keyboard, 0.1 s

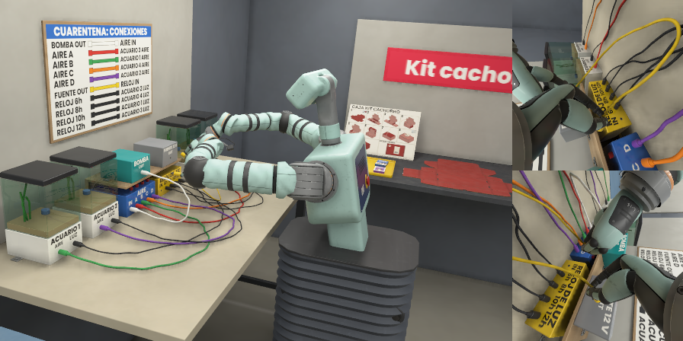R -230 522 1768, -53 74 42, -62 0 -78, 0, tips 13 32 104, 14 47 105, 6 37 54. L -237 566 1685, -68 74 2, -3 0 -100, 0, tips 12 -32 104, 14 -47 105, 5 -37 53. Base. Camera 1501, 2 30 95, 100 -7 0

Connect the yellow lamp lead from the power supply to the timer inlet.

R> a1 f1 w1 q3 L> a3 f13 w5 e3
